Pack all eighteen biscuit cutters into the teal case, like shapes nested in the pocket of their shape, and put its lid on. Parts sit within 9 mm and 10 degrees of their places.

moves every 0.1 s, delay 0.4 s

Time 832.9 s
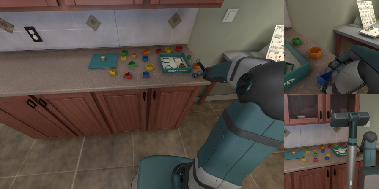C550 R590626401469579554587500550022t515528625i524565626m506566626e556539286 E506550

hold
R500499500497498498500
R500499501494496497500
R500499502492493495500
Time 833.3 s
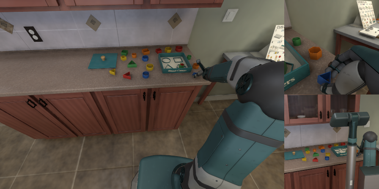C550 R590626401469579554587500550022t516528624i524565625m507566625e556539286 E506550

R500499502491491493500
R500498502490490493500
R499498502490489492500
R499499503491488492500
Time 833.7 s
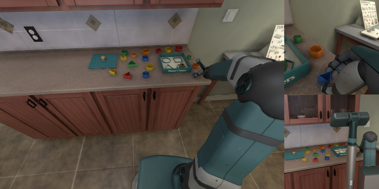C550 R590626400470582549585500552022t516528624i524565625m507566625e556539287 E506550

R499499502491488492500
R499499502492488492500
R499499502493488492500
R499499502494487492500
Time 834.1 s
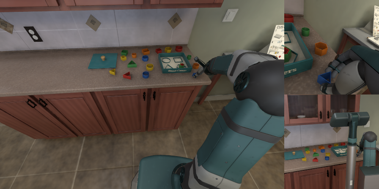C550 R590626401474591531575500566022t516529624i524564625m507566625e557540289 E506550

R499500502494487492500
R499500502494487492500
R498500501495487492500
R498499501496486491500
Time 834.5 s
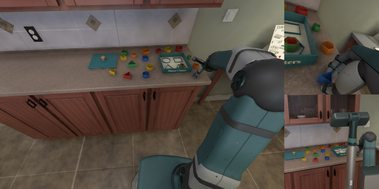C550 R590626401481597515562500579021t516529624i524564625m507566625e557541291 E506550

R498499501496486491500
R498500501496487491500
R498500501497487491500t500503500i500497500m500496500
R498500501498487491500
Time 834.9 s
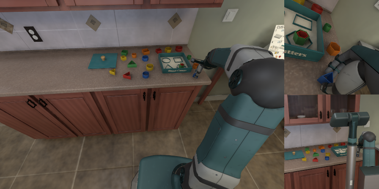C550 R590626401491599505545500589020t516530624i524564625m507565625e558542293 E506550

R498500500498487491500t500498500
R498500500498487491500t500501500i500501500m500501500
R498500500499488491500i500502500
R498501500499490493500t500503500i500501500m500501500
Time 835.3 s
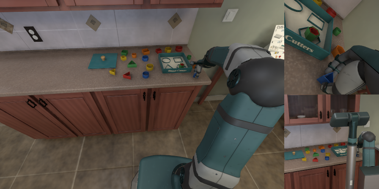C550 R590626401504600499526500597017t516530624i524563625m507563625e557542294 E506550

R499500500499493495500m500499500
R500500500t500499500i500501500m500501500
Rt500495500i500504500m500505500
Rt500492500i500507500m500508500
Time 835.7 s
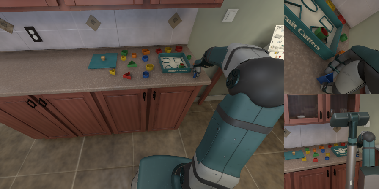C550 R590626401518598499508500600018t516531624i524564625m506563625e557542294 E506550

hold
hold
hold
hold
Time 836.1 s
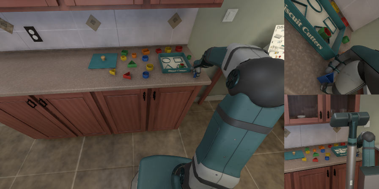C550 R590626401521598499503500600023t516528624i524567625m507566625e557542294 E506550

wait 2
R500500500500502501500t500499500
R500500501500504503500
R500500501500505504500
R500500501500505504500
hold
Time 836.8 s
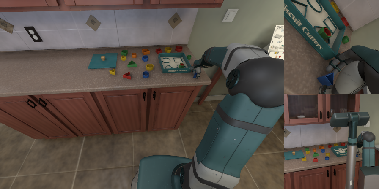C550 R590626401521598499504500600033t515523624i524571625m507571626e557542294 E506550

hold
hold
Rt500510500i500489500m500494500
hold
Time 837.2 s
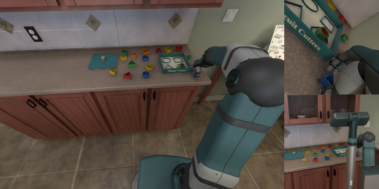C550 R589626402516599498510500600034t515522624i524571625m507571626e557542295 E506550

Rt500505500i500495500m500494500
Rt500504500i500498500m500494500
Rt500501500m500499500
Rt500501499m500500499
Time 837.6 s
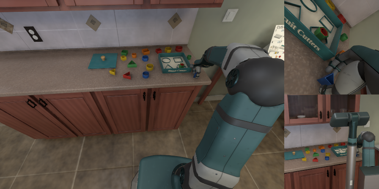C550 R589626402515599498511500599025t515527625i524566625m507568626e557543295 E506550

Rt500503499i499497500m500499499
Rm500498499
hold
hold
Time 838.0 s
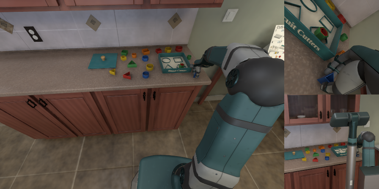C550 R589626402515599498511500599017t515531625i524562625m507563626e557542295 E506550

R501500500501503502500
R501500500501507505500m500499500
R502500500501510507500
R502500500502513509500
R502499500503514509500
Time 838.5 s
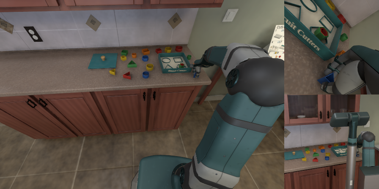C550 R589626402515599498511500599016t515531624i524561626m506563625e557542295 E506550

R502499499503513509500
R502500499503512508500
R501499499502509506500
R500492500500502501500
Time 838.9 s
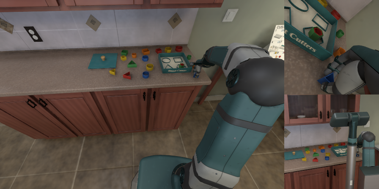C550 R590626402507600498522500598016t515531624i524561626m506563625e557543295 E506550

R499485501499495497500
R499481500498491494500
R499479500498490493500
R497480501498490493500
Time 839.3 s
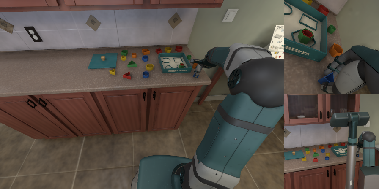C550 R590626402494600503541500591016t515531624i524561626m506563625e558542294 E506550

R493482503498490494500
R484488508498491496500
R474494513499492498500
R463499519500491499500
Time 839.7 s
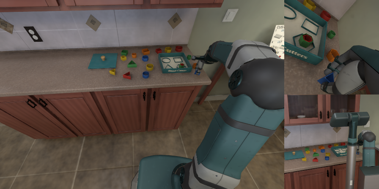C550 R590618402501600500531500595016t515531624i524561626m506563625e557541292 E506550

R455500522500491500500
R451501524500491500500
R450502524500490500500
R451501523500491500500
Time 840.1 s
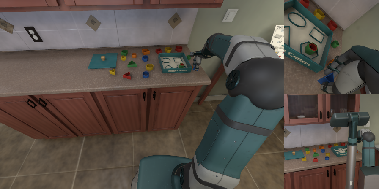C550 R583613405507600498518500598016t515531624i524561626m506563625e555542293 E506550

R454500521501492501500
R463500517501494501500
R474501512500496500500
R486500506500498500500
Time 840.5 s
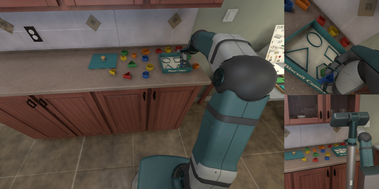C550 R564613415508600499503501600016t515531624i524561626m506563625e551544300 E506550

R494500502
R498500500501500500500
hold
R500500500
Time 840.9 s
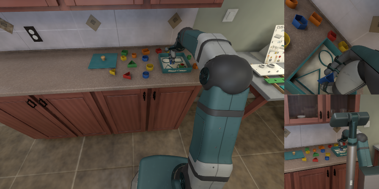C550 R549613422507600500494501600016t515531624i524561626m506563625e548548306 E506550

R500500500
R501506500500501501500
R501513500
R500519500
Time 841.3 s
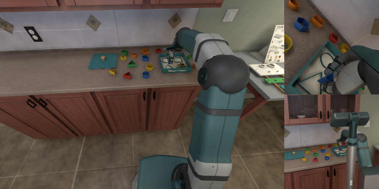C550 R548613423507600501493500600016t515531624i524561626m506563625e547548306 E506550

R500520500
R500518499
R500514499t500502500
R500508500t500501500i500499500
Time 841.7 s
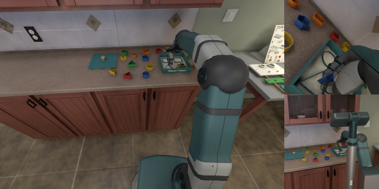C550 R548616423507600501494500600016t515531624i524561626m506563625e547548306 E506550

Rt500499500i500501500m500501500
Rt500497500i500504500m500504500
Rt500496500i500504500m500505500
hold
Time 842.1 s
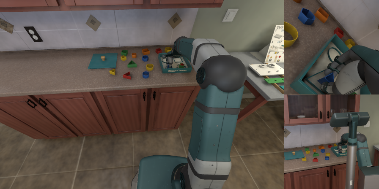C550 R548624422507600501494500600016t515531625i524561626m506563625e547549308 E506550

Rt500499500i500504500m500501500
Ri500502500m500499500
hold
Ri500500499
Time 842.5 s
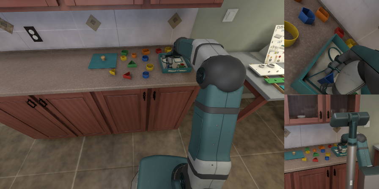C550 R548624423507600501494500600024t515527625i524565626m506567625e547549308 E506550

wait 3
R500489500
R500478499
R495475495500498500500
R488480491500496499500t500494500i500506500m500506500
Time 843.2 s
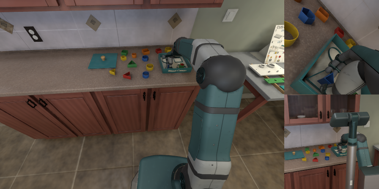C550 R548624423507600501494500600025t515527625i524567625m506567625e547549308 E506550

R476487484500492497500t500491500i500508500m500509500
R467496476500489496500m500507500
R461499471500487496500
R457500469501486496500
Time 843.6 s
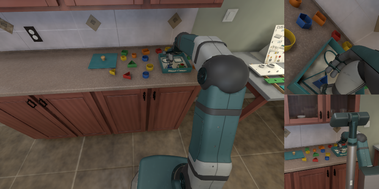C550 R547617422507600501493500600025t515527625i524567625m506567625e547548306 E506550

R454500468501485496500
R454500467501484496500
R454501467501484496500
R454501467502484496500
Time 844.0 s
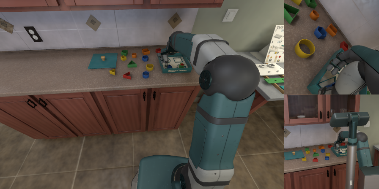C550 R537614414511599502481500598041t515519625i524574625m507575625e544543297 E506550

R454500467502483496500
R453500467502483496500
R453501467502483496500
R453501466502483497500
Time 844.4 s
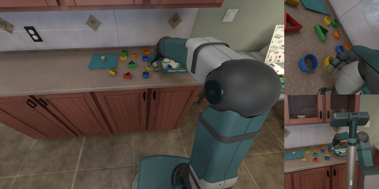C550 R516614399517598509457500590042t515518625i524575625m507575625e540539286 E506550

R453500466503483497500
R454500466503483497500
R454500466503483498500
R453501465503483498500
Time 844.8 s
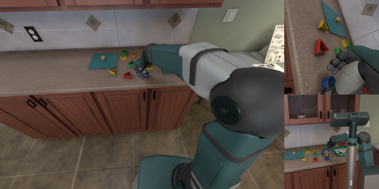C550 R498614386520596517435500576042t515518625i524575625m507575625e539536278 E506550

R453500465504483498500
R454500465504483498500
R454501465504483498500
R454501465504483499500
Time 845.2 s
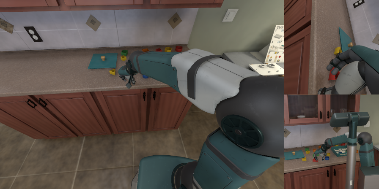C550 R480614372519594527418500558042t515518625i524575625m507575625e538535272 E506550

R454501465504484499500
R455500465504484500500
R454500465505484500500
R455500465505484500500
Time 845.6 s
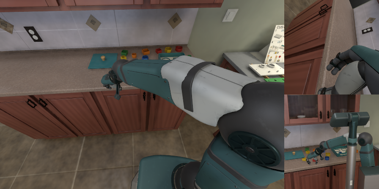C550 R461614359514592537406500535042t515518625i524575625m507575625e537535270 E506550

R455501465504485500500
R455501465504485500500
R455501465505485501500
R456501465505486501500
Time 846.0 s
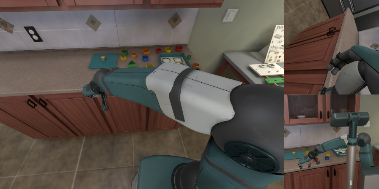C550 R442614345506589546401500512042t515518625i524575625m507575625e534536269 E506550

R458500466504487502500
R461500469504489502500
R469501475503491501500
R477501482502494501500
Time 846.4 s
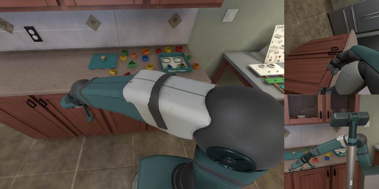C550 R424615332495585552401501490042t515518625i524575625m507575625e527537270 E506550

R487500489501497501500
R496500495
hold
hold
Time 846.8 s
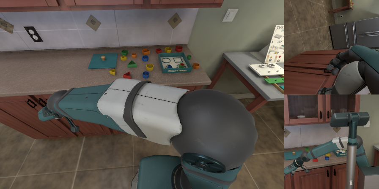C550 R408615320485582556404501474042t515518625i524575625m507575625e520539270 E506550

B500500499
B500500489
B500500472
R501500501 B500500454
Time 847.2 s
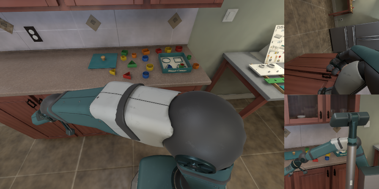C550 R405615317483581556404500471042t515518625i524575625m507575625e518539270 E506550

B500500443
R500499501 B500500439
B500500444
R500500500 B500500456
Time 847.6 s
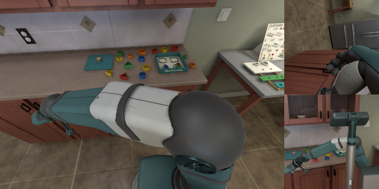C550 R405615317483581556404500471042t515518625i524575625m507575625e518539270 E506550

B500500474
R500500499 B502500491
R500500499 B511500500
R500500500 B523500502
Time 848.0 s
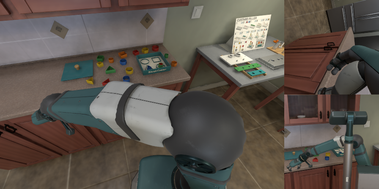C550 R405615317483581556404500471042t515518625i524575625m507575625e518539270 E506550

B536500501
B547500500
B555500500
B561500501
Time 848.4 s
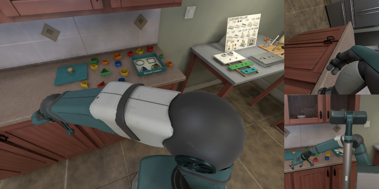C549 R405615317483581556404500471042t515518625i524575625m507575625e518539270 E506550

B564500501
B564500500
B561500500
B555500500
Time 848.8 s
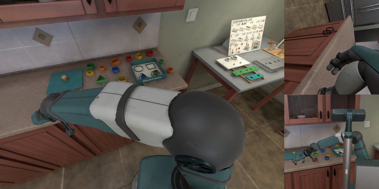C550 R405615317483581556404500471042t515518625i524575625m507575625e518540267 E506550

B546500500
B536500500
B523500500
B511500500
